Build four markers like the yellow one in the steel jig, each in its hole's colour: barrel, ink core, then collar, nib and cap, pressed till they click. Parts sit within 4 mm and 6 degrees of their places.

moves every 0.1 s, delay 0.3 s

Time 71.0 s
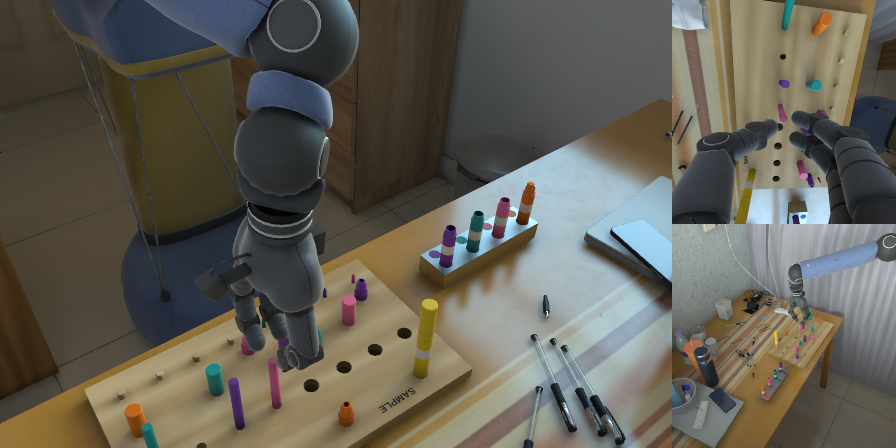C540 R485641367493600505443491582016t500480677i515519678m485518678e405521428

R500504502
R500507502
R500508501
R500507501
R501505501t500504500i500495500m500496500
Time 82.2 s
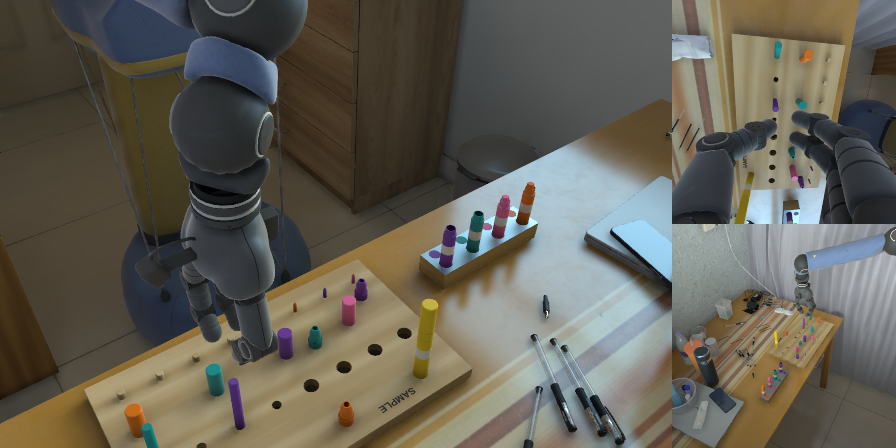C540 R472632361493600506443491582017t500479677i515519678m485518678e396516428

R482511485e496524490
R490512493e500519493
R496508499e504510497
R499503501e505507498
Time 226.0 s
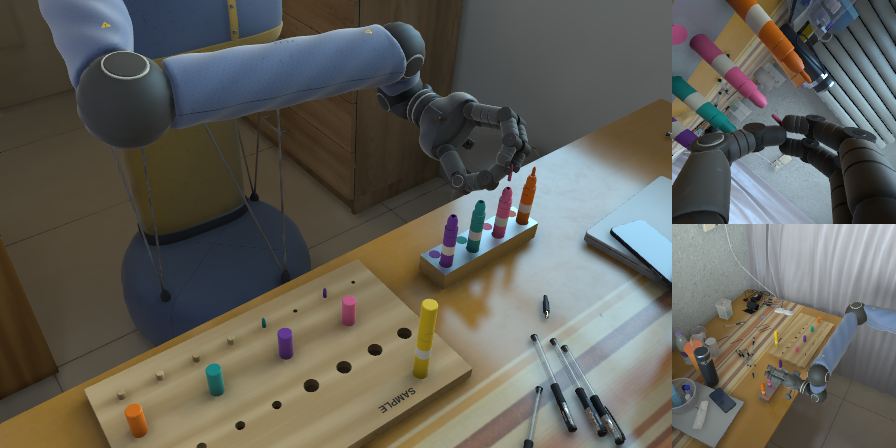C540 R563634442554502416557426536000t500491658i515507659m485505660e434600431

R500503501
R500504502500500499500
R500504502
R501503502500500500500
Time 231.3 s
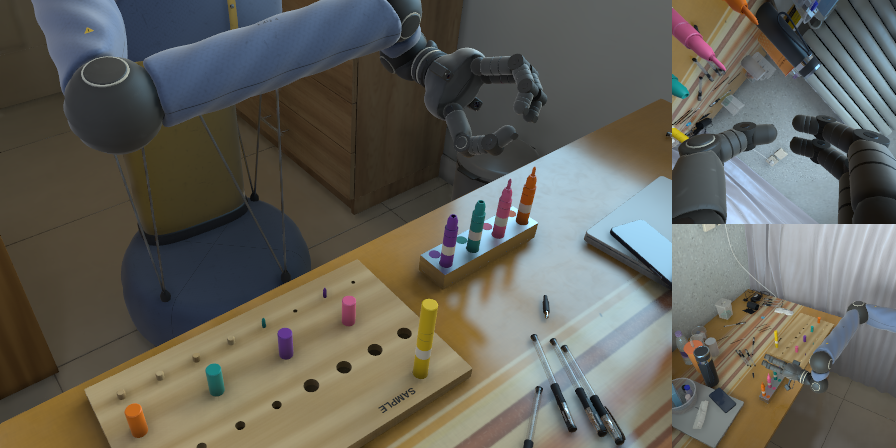C540 R563615442554502416556425535023t500477664i515522665m485522666e431601430

Rt500485496i500513497m500514497
Ri500505499
hold
hold
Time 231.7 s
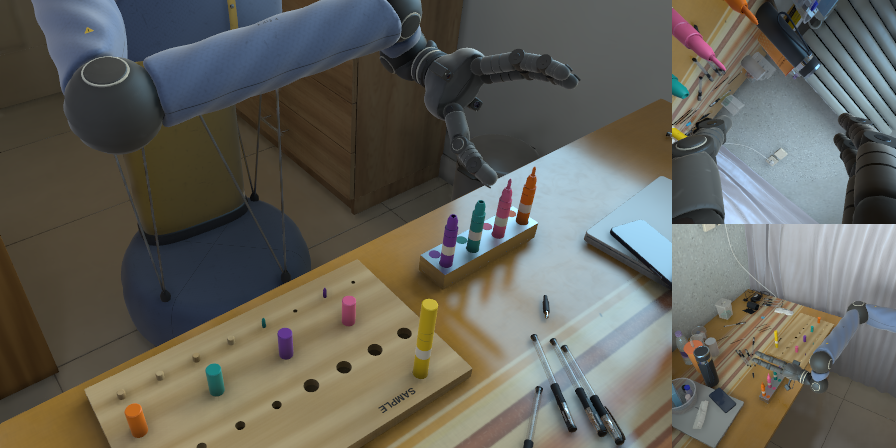C540 R563615442554502416556425535148t500415678i515586679m485585680e431601430

R503496499t500509500i500491500m500491500
R506494496t500513500i500488500m500487500
R510491492t500511499i500490499e507481500
R514489488t500509499i500490499m500490499
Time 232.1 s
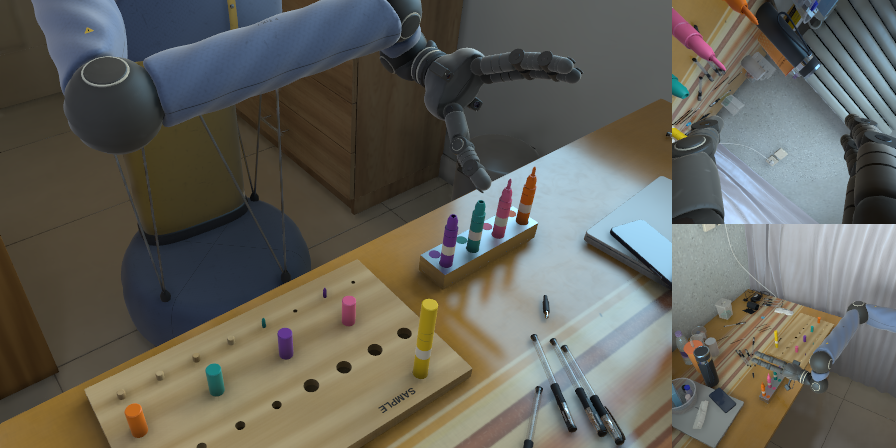C540 R563615442554502416556425535152t500408676i515591678m485591678e431601430

R519486482t500507500i500489500m500489500
R523483479t500506500i500488500m500489500
R526481476t500506500i500488500m500489500
R526481475t500507500i500488500m500489500e516426508
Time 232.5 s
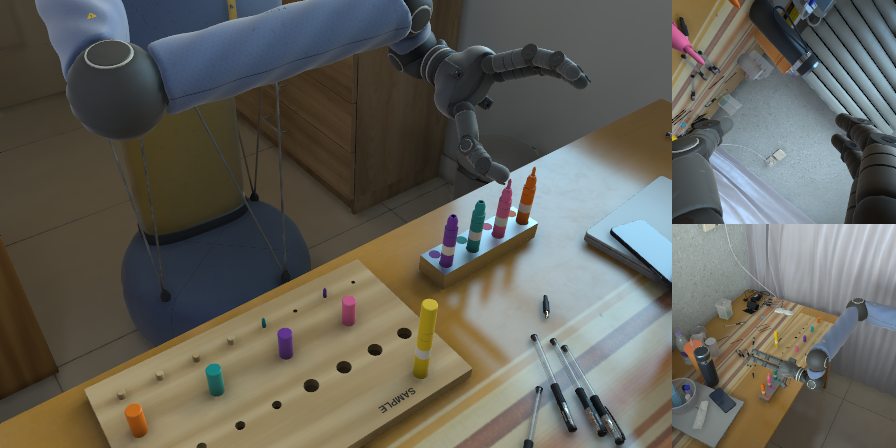C540 R568612438554502416556425535132t500422676i515576678m485576678e434594430

R525481476501500503500t500507500i500488500m500489500e512436510
R523483478501499507500t500508500i500488500m500489500
R518487484501498512500t500509500i500488500m500489500
R513490490501498517500t500509500i500488500m500488500
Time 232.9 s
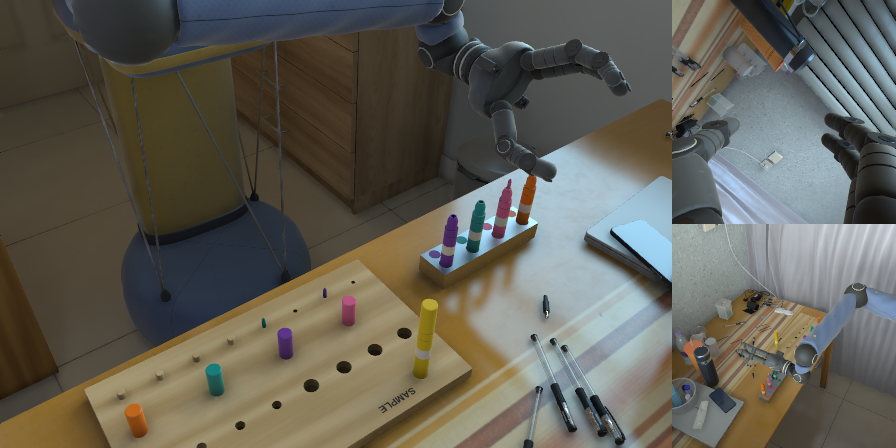C540 R578606427554501416556425535109t500431676i515561678m485562678e441568432

R511492493501498519500t500509500i500488500m500488500
R511492492501497519500t500509500i500488500m500488500
R511492492501497519500t500509500i500488500m500488500e506471511
R511492492501497519500t500512500i500488500m500488500
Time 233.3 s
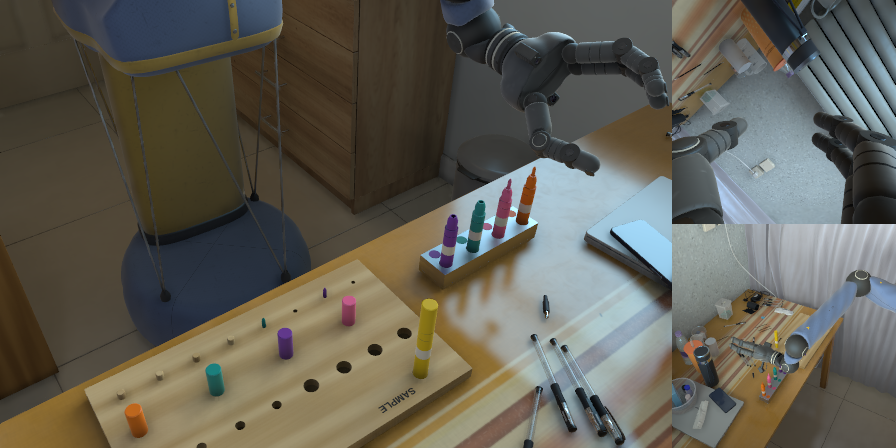C540 R586601419554510417567435536084t500441677i515546678m485548678e445551436

R512492492501496519500t500512500i500488500m500487500
R512492491501495519500t500512500i500488500m500487500
R511494491501494518500t500512500i500488500m500487500
R511496493501493518500t500512500i500494500m500494500
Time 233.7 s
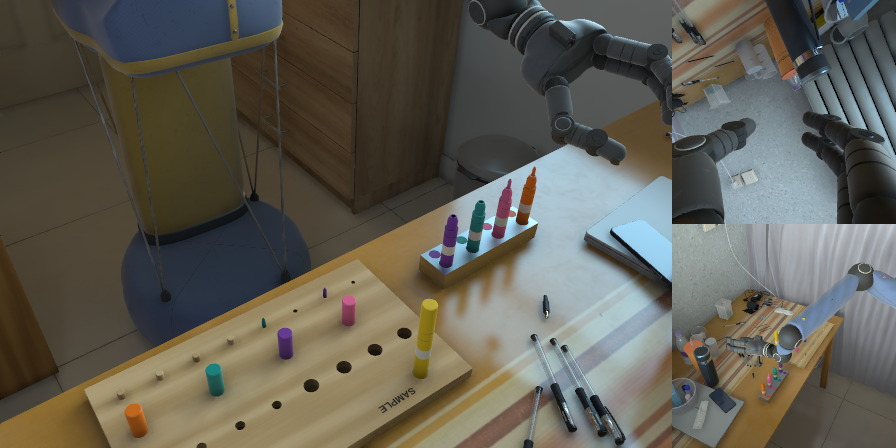C540 R591598415553525419581455539057t500453677i515532678m485534678e448540440

R507502499501493518500t500512500i500496500m500495500e507489509
R501506506501493517500t500512500i500498500
R496507510501493517500t500502499i500496499m500496499
R493507510502492517500t500511496i500489496m500489496
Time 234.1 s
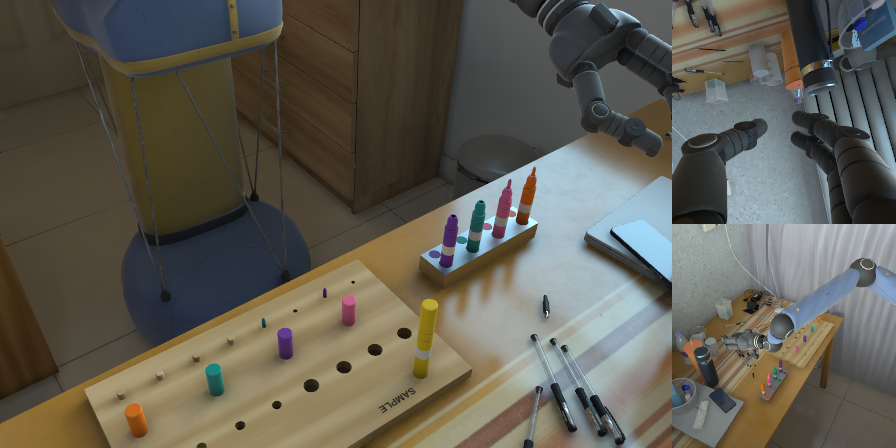C540 R596597410550540424586478545028t500468677i515519678m485519679e450532444

R492506511502491517500t500502500i500499500m500499500
R492506511502491516500t500510497i500494498m500494498e501492504
R492506511502491516500t500498502i500505502m500505502e502487508
R492506511502490516500t500499502m500504501e503489507
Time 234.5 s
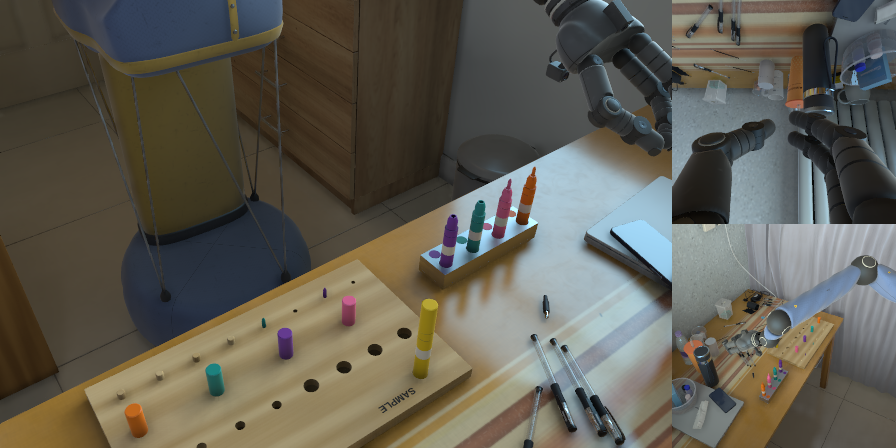C540 R595601413547554430584499555013t500479675i515513677m485514677e451528446

R492505511502489516500e502492505
R492506511503489515500
R492506511503489515500
R492506510503488515500i500501500
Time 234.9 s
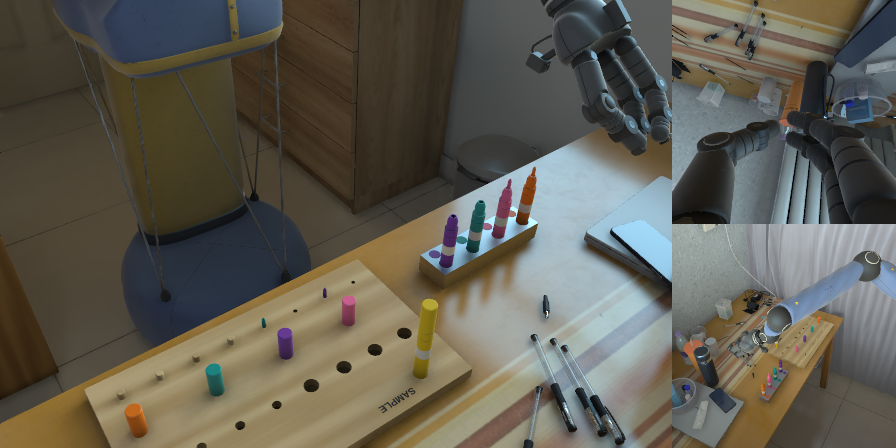C540 R591604418542566437573517566010t500482676i515514678m485514678e451522449

R492505511503488514500
R492505511504488514500
R492505511504487513500
R492506510504487513500
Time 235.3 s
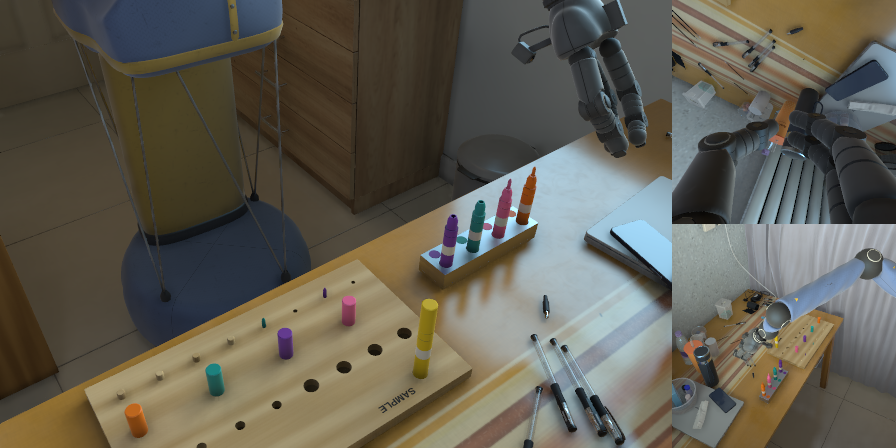C540 R587608422536577447555528579012t500482677i515516678m485516678e451520450

R491506510504487513500
R491506510504486512500
R491506510505486511500
R491506510505486511500
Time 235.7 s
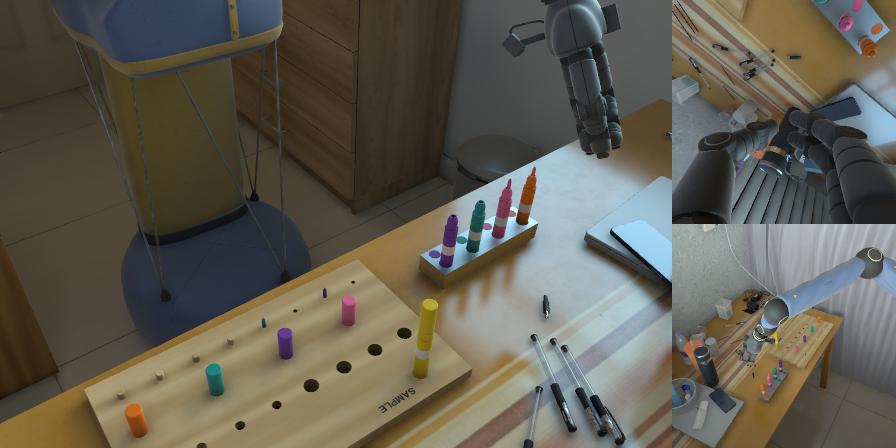C540 R583611426530586458533533589012t500482677i515516678m485516678e451519451

R491506510505485511500
R492506511506485510500e507500506
R492505511506485509500e508495509
R492505510506485509500e509497509
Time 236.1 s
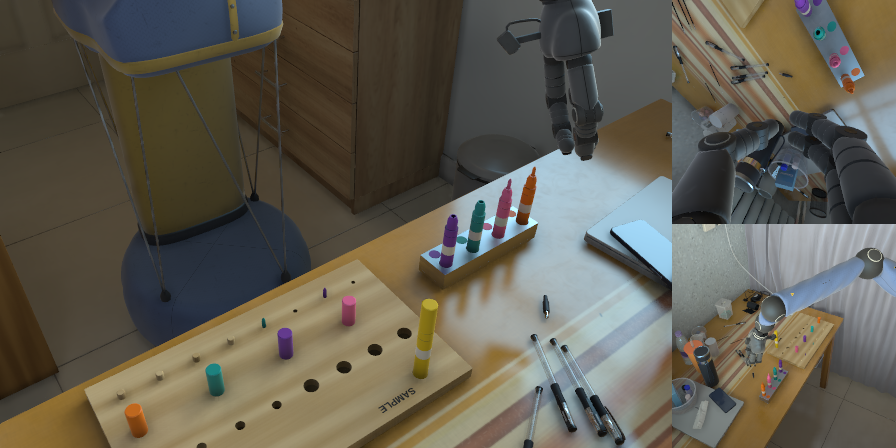C540 R579614430522593469508530595012t500482677i515516678m485516678e452518452

R491505511507485509500
R491506510507485508500
R491506510507484507500e510501507
R491506510507484507500e511495512
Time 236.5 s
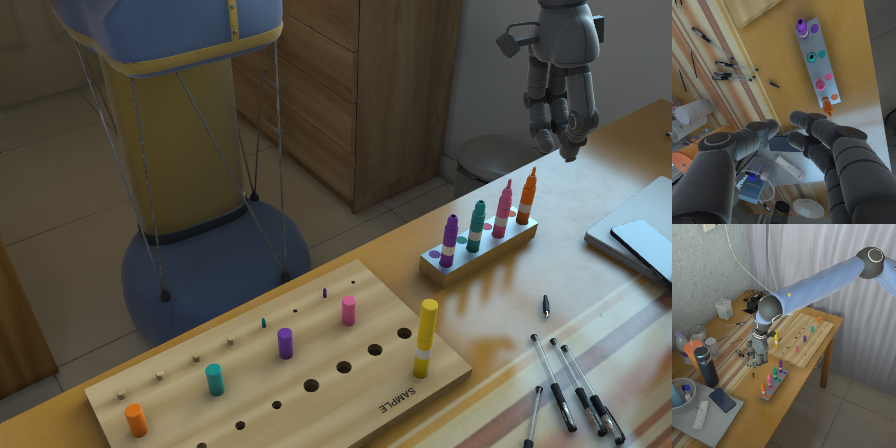C540 R575617435515597481482521596012t500482677i515517678m485516678e454516454

R492504510507485506500e512496512
R493504510507487505500e512502509
R493504507506490504500
R494503506504492503500
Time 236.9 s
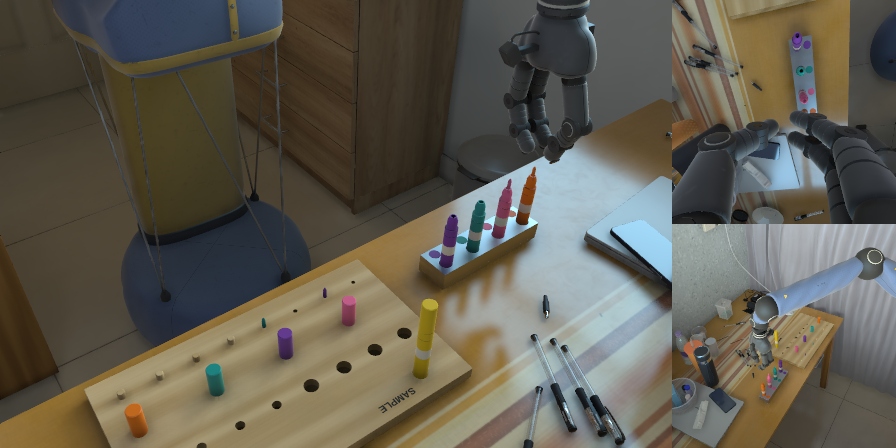C540 R571620439506600494458508591012t500482677i515517678m485516678e457515457

R495503507502495502500
R495503508
R495502506
R497500504
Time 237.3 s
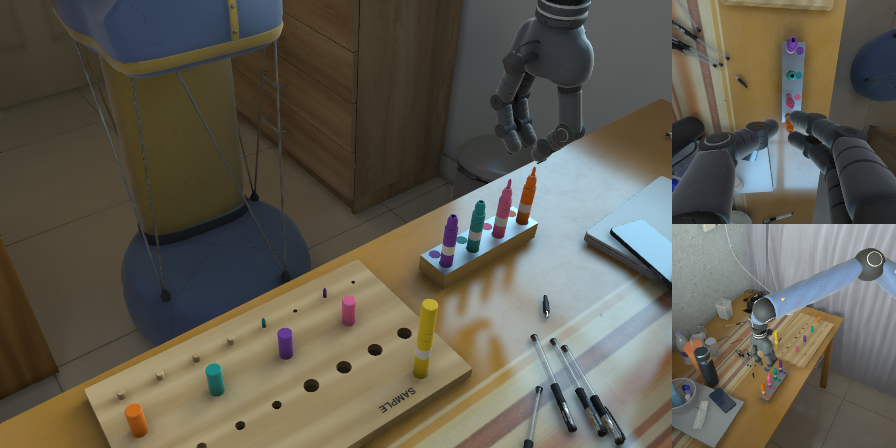C540 R568622442500600504444497583012t500482677i515517678m485516678e459515459

R499500502
hold
R499499502
R499499502
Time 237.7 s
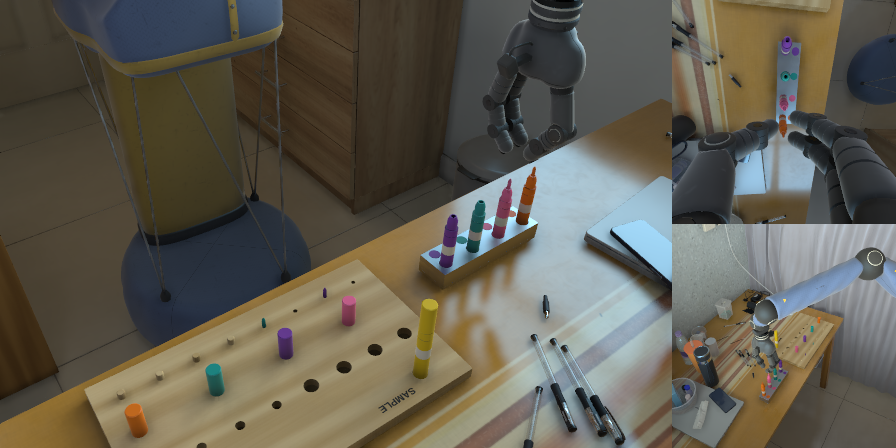C540 R566624444500600504442496582012t500482677i515517678m485516678e458514458

hold
hold
hold
R500503501
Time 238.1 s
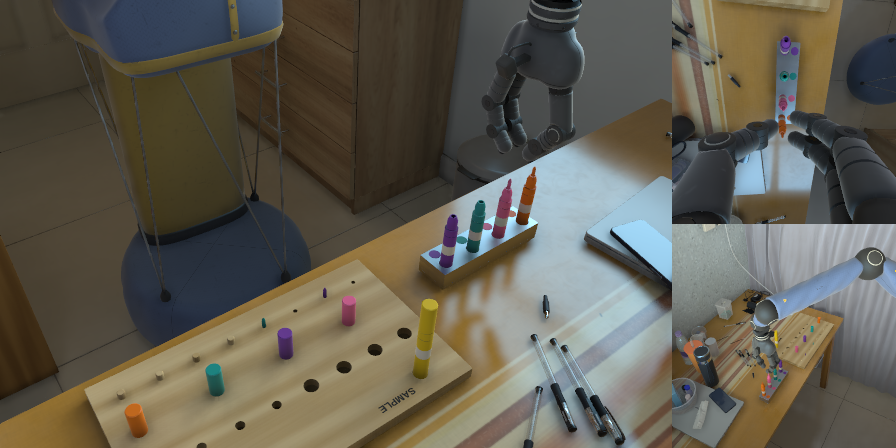C540 R566624444500600504442496582012t500482677i515517678m485516678e457514458

R500508502
R500513502
R500514501
R500514501
R500511501
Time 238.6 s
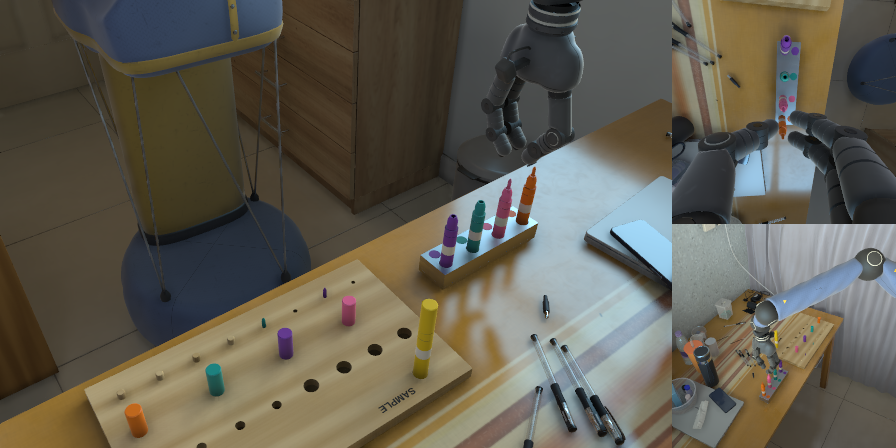C540 R566626444500600504442496582012t500482677i515517678m485516678e458516458

R500506502
R500503502
hold
hold
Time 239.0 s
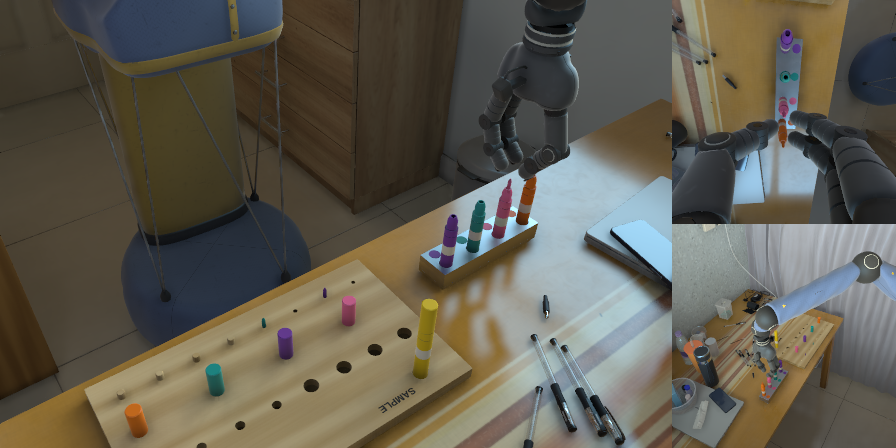C540 R566632444499600504443496582012t500482677i515517678m485516678e458519456

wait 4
R500499501
hold
hold
R501502501502500506500
R502504500504500510500
R504506502503500510500
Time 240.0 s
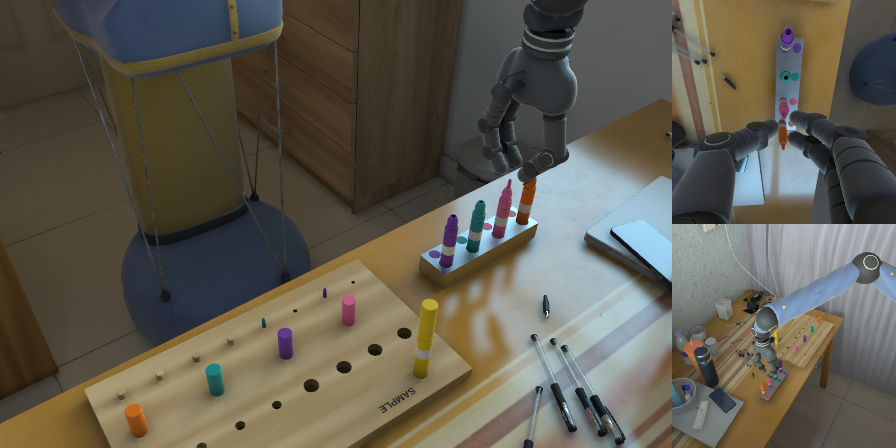C540 R566633444500600504442496582012t500482677i515517678m485516678e458520456

R502507501502500507500
R500506501500500504500
R499504501
hold
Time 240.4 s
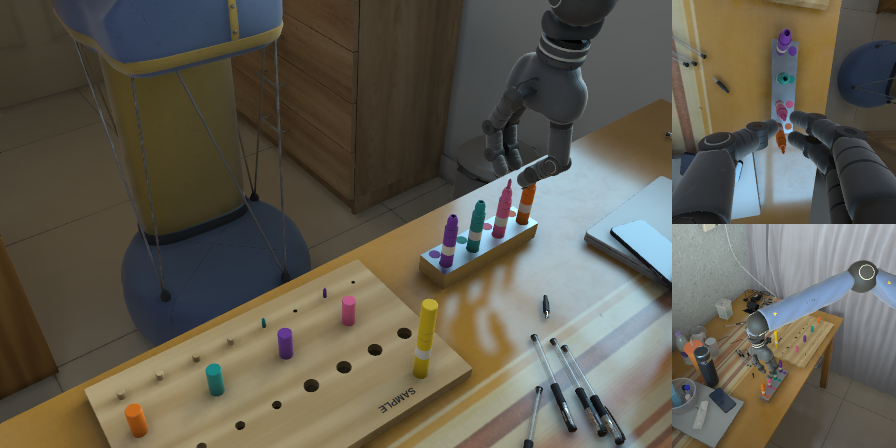C540 R567635444489599509443487581012t500482677i515517678m485516678e469524464

R499500501500500500500
R500500501
hold
hold
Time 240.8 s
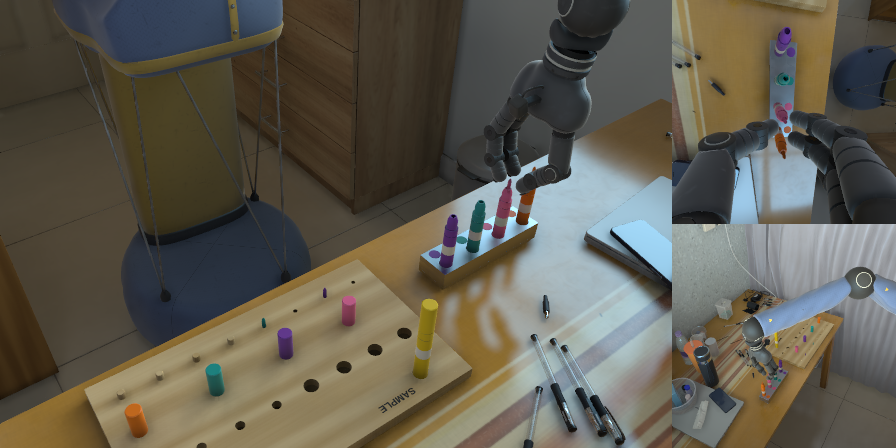C540 R567637444486599509444485581012t500482677i515517678m485516678e473526467

hold
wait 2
R498499502
hold
R499499501
